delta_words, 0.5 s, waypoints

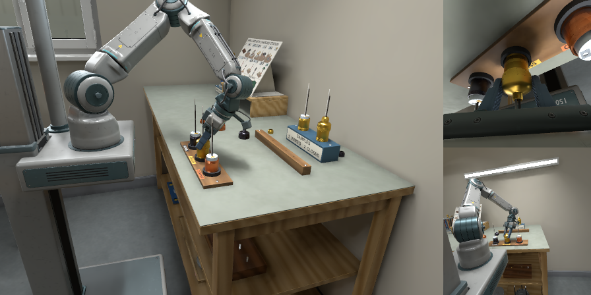R -54 361 894, -48 87 15, -28 1 -96, 46. Base. Camera 432, 1 39 92, 100 -2 0

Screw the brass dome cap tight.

R left 1 ccw 62 open 15 B500500500
